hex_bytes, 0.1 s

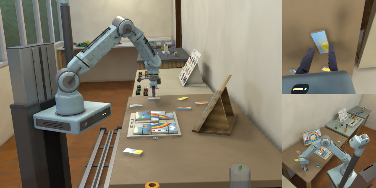R 59 495 1946, 0 100 0, 7 0 100, 41. Base. Camera 532, -1 25 97, 100 4 0

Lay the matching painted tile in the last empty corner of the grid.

8067FC8358008008006E8800800800
